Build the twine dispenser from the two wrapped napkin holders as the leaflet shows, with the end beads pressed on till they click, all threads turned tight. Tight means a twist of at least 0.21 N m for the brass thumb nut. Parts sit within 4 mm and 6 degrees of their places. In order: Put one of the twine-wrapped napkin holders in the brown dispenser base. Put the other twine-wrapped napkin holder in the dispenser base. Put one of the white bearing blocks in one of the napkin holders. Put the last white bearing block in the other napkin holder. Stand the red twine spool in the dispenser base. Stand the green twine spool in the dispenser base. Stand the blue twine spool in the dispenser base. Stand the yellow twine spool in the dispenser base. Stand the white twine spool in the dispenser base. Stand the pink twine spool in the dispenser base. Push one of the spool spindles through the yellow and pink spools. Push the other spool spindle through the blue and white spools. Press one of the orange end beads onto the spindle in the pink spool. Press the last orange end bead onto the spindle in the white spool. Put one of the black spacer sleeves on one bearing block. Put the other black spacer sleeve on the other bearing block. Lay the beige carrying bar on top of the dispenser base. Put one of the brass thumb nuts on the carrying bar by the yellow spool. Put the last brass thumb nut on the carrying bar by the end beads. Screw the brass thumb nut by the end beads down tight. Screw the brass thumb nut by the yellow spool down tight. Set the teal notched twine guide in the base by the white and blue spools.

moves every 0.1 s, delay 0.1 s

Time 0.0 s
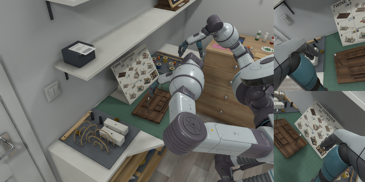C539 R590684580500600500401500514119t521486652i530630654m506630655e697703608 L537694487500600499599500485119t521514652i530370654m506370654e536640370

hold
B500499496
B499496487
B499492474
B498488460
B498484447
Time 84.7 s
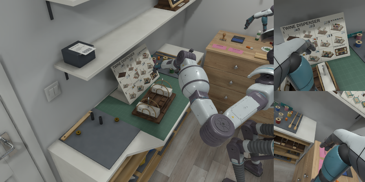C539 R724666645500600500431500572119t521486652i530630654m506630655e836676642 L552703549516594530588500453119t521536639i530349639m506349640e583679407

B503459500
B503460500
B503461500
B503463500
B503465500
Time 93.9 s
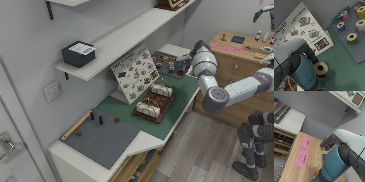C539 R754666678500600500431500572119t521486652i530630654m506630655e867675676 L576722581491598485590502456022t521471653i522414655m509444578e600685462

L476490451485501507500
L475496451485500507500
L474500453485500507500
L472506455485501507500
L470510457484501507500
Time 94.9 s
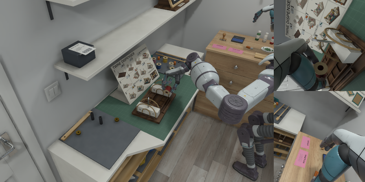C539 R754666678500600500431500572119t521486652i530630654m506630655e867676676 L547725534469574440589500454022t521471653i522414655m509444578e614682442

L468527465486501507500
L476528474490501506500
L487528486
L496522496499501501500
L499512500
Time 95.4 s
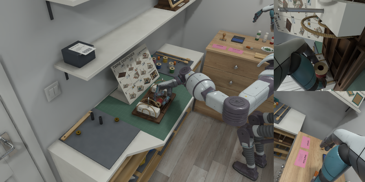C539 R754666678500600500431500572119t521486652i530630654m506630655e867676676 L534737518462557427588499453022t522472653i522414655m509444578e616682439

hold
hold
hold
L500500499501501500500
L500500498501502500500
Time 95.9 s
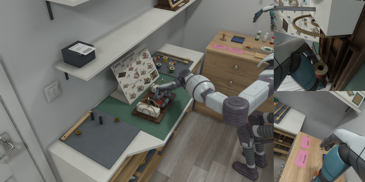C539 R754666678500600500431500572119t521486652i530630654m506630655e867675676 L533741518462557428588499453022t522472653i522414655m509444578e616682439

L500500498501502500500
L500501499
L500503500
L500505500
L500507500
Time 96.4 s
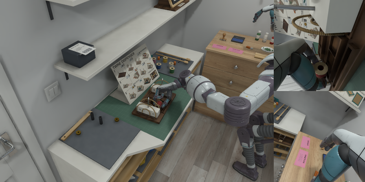C539 R754666678500600500431500572119t521486652i530630654m506630655e867675676 L533741518460558429587500451022t522472653i522414655m509444578e617681438

L500507500
L500505500
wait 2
Lt500493499i501506499
Lt500498500i500502500
Lt500501500i500499500
hold
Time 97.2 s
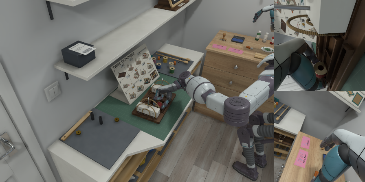C539 R754666678500600500431500572119t521486652i530630654m506630655e867675676 L533744518460558429587500451024t522473653i522413655m509444578e617681438

Lt500501500
Li500499500
Lt501503500i500497500
Lt500506500i499493500m500501504
Lt500505500m500502509
Lt499502500m500502509
Lm500500508
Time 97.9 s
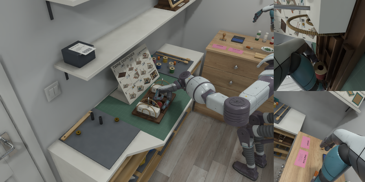C539 R754666678500600500431500572119t521486652i530630654m506630655e867675676 L533744517460558429587500451032t522478653i522407655m509445583e617681438

Lm500500506
L500497500
L501482501
L504467504501500499500t500501500i500499500
L512463511507500496500t500504500i500496500e504497494
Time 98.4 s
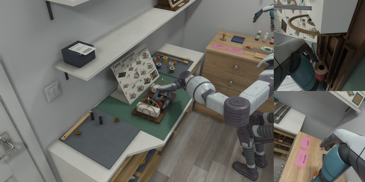C539 R754666678500600500431500572119t521486652i530630654m506630655e867676676 L533741518460558429587499451032t521478653i521406655m509446592e617681438

L520470518513499493500e504498494
L525476523517499492500e504498495
L526479525518499491500e504496496
L528481526519499490500e503498496
L528481527519499490500
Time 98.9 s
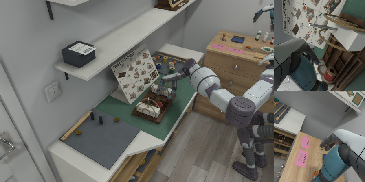C539 R754666678500600500431500572119t521486652i530630654m506630655e867676676 L543727527468575443587501451038t521482653i521402655m509446592e619679435

L526482527519499490500
L524485527519499490500
L520488528519499490500
L518491529519499490500
L516493534519499490500
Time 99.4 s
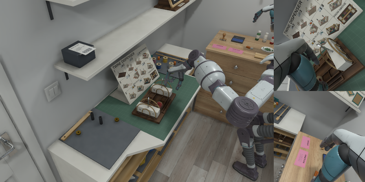C539 R754666678500600500431500572119t521486652i530630654m506630655e867676676 L556720542482594470588501453038t521482653i521402655m509446592e620678434

L515496538519499490500
L511501543519499491500
L506505545519499491500
L502510547520499490500
L500512548520499490500
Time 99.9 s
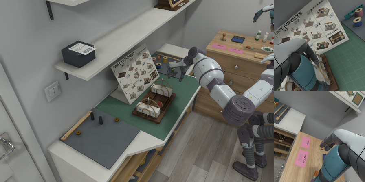C539 R754666678500600500431500572119t521486652i530630654m506630655e867676676 L564719562498600500589502455038t521482653i521402655m509446592e617679438

L499515549520499491500
L500516549519499491500
L500517547519499491500
L501518545520499491500
L501519545520499491500
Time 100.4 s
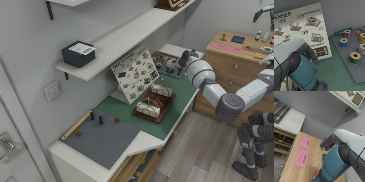C539 R754666678500600500431500572119t521486652i530630654m506630655e867676676 L565725587514594531590500457038t521482653i521402655m509446592e610683446

L502520545520499491500
L502521546520499491500e488510518
L503522546520499491500
L502521546519498491500
L503522543518499491500
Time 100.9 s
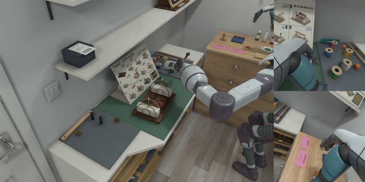C539 R754666678500600500431500572119t521486652i530630654m506630655e867675676 L566733611527575560591500458038t521482653i521402655m509446592e604688455

L502515529512499494500
L501507512506499498500
hold
hold
hold
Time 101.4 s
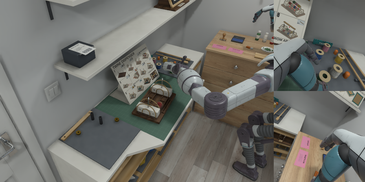C539 R754666678500600500431500572119t521486652i530630654m506630655e867676676 L568738624532562572591499460038t521482653i521402655m509446592e601694462

L503516508
L507528515
L508531516
L504521511
L502511506
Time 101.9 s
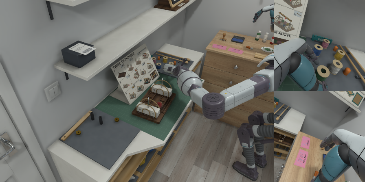C539 R754666678500600500431500572119t521486652i530630654m506630655e867676676 L570747628532562572591499459038t521482653i521402655m509446592e599698466

hold
hold
Lt500497500i500502500
Lt500493500i500505500
Lt500491500i501509500
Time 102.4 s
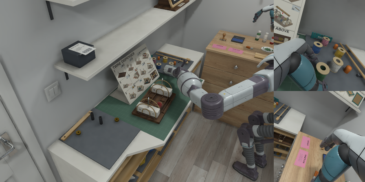C539 R754666678500600500431500572119t521486652i530630654m506630655e867676676 L571749629532562572591499460036t521480653i521403655m509446592e599700467

Lt500489500i501510500
Lt500491500
Lt500498499i500504499
Lt501496499i501507499m500500497
Lt501493498i501509498m500501496
Lm500500496
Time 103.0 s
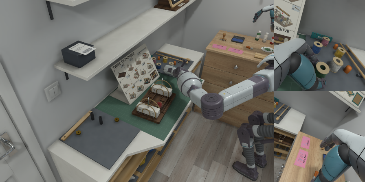C539 R754666678500600500431500572119t521486652i530630654m506630655e867676676 L571749629532562572591499460021t521471653i522413655m509446592e599700467

Lt501491498i501509498m500500496
Lm500500496
Lm500500496
Lm500500496
hold
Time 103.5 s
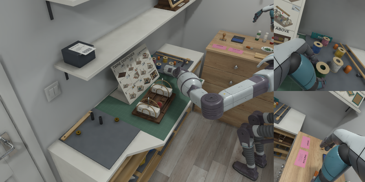C539 R754666678500600500431500572119t521486652i530630654m506630655e867676676 L571749629532562572591499460020t521471653i522414654m509446585e599700467

L500494499m500500497
L499483498
L492473491497500501500m500499498e501483492
L481468479492501504500e502476490
L471466469488501506500m500498498
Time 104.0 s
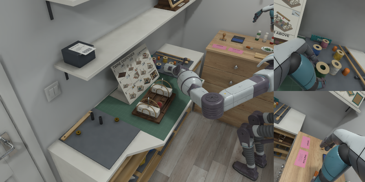C539 R754666678500600500431500572119t521486652i530630654m506630655e867676676 L570744628532563571592499460020t521471653i522414654m509446580e599697466

L467467464486501506500
L466469462486501506500
L467469462486501507500
L468470463486501507500
L470471464485500507500
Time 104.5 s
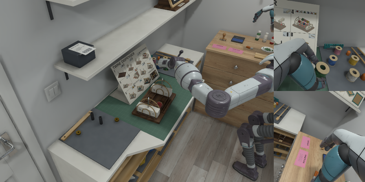C539 R754666678500600500431500572119t521486652i530630654m506630655e867676676 L553729610525579555591500459021t521471653i522414654m509444578e602688459

L470472463485500507500
L471473461484501508500
L472473458482501508500e501489497
L474473456481501509500
L477476455480500510500
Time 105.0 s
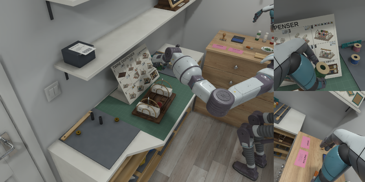C539 R754666678500600500431500572119t521486652i530630654m506630655e867676676 L538715590515594532590501457021t521471653i522414654m509444578e603683457

L479484454480500510500
L480493454480500510500
L481503455479501509500
L483511458479501509500
L484517461480500510500
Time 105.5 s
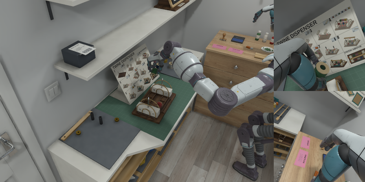C539 R754666678500600500431500572119t521486652i530630654m506630655e867676676 L527709566499600500590501455021t521471653i522414654m509444578e605681454

L485523462480500510500
L485528462480501510500
L485533462480501510500
L485535461480501510500
L486536462481501509500
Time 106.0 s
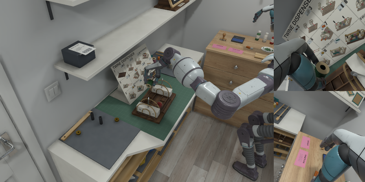C539 R754666678500600500431500572119t521486652i530630654m506630655e867676676 L518720544483593467589500454021t521471653i522414654m509444578e608682450

L488536464482501509500
L491535474486500507500
L495533486492500504500
L498524495
L500513499
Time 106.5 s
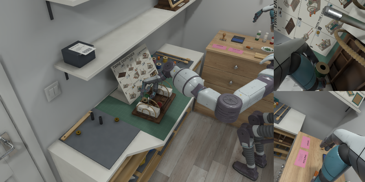C539 R754666678500600500431500572119t521486652i530630654m506630655e867676676 L513737529472579446588499453021t521471653i522414654m509444578e610684447

hold
hold
hold
L499500500501501500500
L499501499
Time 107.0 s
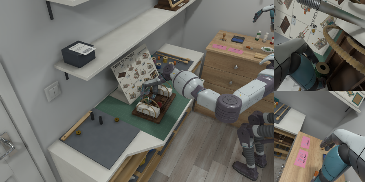C539 R754666678500600500431500572119t521486652i530630654m506630655e867676676 L513740528471579445588499453021t521471653i522414654m509444578e610684447

L499502498501501499500
L500504499
L500506500
L500508500
L500506500
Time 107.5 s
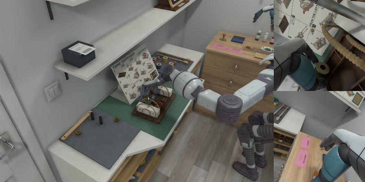C539 R754666678500600500431500572119t521486652i530630654m506630655e867676676 L512742528471579446588499452021t521471653i522414654m509444578e610684446

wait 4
Lt500496499i500504499
Lt501500500i500501500
Lt500501500i500499500
hold
Lt500501500i500499500
Lt500501500i500499500
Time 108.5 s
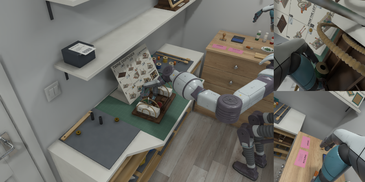C539 R754666678500600500431500572119t521486652i530630654m506630655e867676676 L512743528471579446588499452024t521472653i522412654m509444578e610684446

Lt500505500i499495500m500500501
Lm500501506
Lm500501507
Lt500502500i500498500m500500507
L500491501m499500507
